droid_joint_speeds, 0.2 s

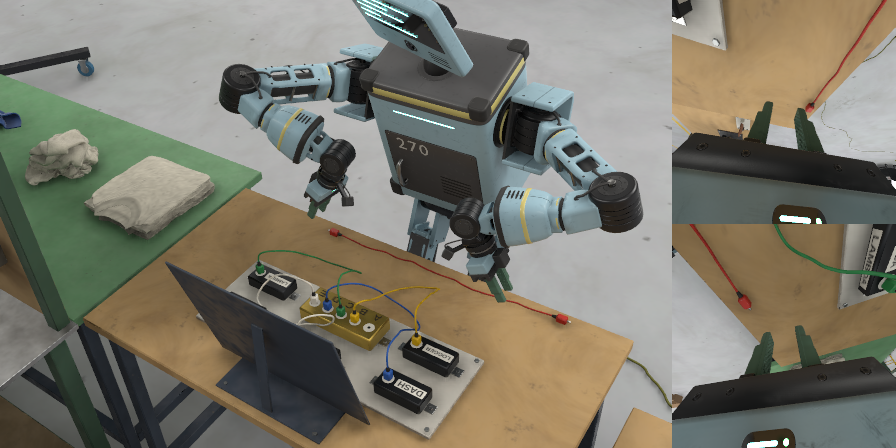R joints 124 37 -120 138 -93 90 15, 302 -229 134, 3 -39 -92, 99 -10 7, 32. L joints 117 56 -115 133 -100 100 -9, 328 322 128, -5 44 -90, -100 -7 2, 32. Torso joints 477. Base. Camera 1568 840 1419, -61 -48 -63, -57 82 -8

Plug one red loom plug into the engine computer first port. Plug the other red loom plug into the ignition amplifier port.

[-0.31, -0.84, -0.12, -0.07, 0.16, 0.35, 0.59, 0.71, -0.21, 0.21, -0.45, 0.32, -0.61, 0.43, 0.30, 0.71, 0.000, 0.000, 0.000, 0.00]
